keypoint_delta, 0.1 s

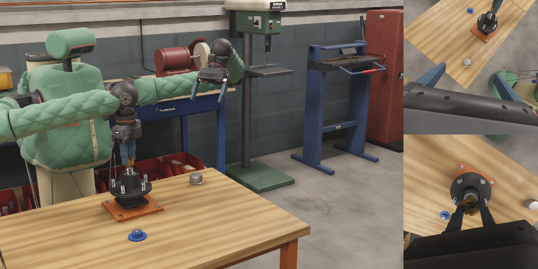R -247 520 1403, 0 100 0, 35 0 94, 36. L 11 391 1689, -29 81 -51, -85 1 52, 110. Base. Camera 1515, -1 30 95, 100 2 0

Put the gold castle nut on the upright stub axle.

R500502500502500503499500495 L500500500 B500500500
